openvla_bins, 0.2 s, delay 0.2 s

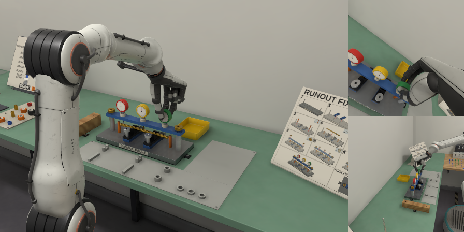R -35 -14 1240, 1 90 43, 51 -37 78, 25, tips 20 44 177, 34 89 178, 9 90 178, -13 60 81, -32 58 74. Base. Camera 651, 0 -91 -42

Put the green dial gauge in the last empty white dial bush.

128 121 125 128 128 128 50 129 129 128 128 128 128 128 128 128 128 127 130 128 128 129 128 128 128
